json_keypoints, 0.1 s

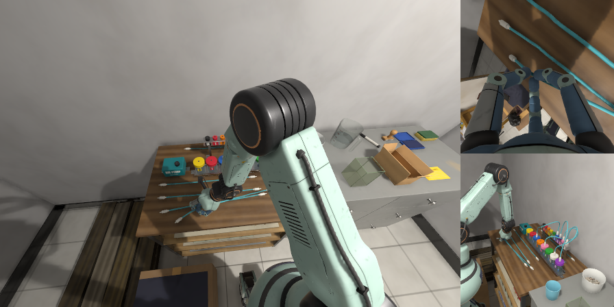R 330 314 852, 3 56 -83, 8 -82 -56, 8, tips 0 -21 148, 7 -2 144, -7 -3 144. Base. Head -6 50. Camera 47 202 1552, 64 -7 -77, -11 -99 0
{"arm": {"points": [326.9, 246.1, 951.4, 329.2, 325.3, 860.2, 331.6, 302.2, 844.6], "thumb": [0.0, -20.9, 147.9], "index": [7.2, -2.3, 143.9], "middle": [-7.0, -2.7, 143.5]}, "base": [0.0, 0.0, 0.000], "head": [-0.105, 0.872]}

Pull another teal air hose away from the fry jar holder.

{"arm": {"points": [327.1, 267.1, 932.1, 328.5, 348.1, 841.9, 331.1, 319.9, 823.0], "thumb": [0.0, -21.0, 148.0], "index": [-11.0, -6.2, 133.1], "middle": [11.7, -3.7, 133.2]}, "base": [-0.1, 0.0, 0.000]}
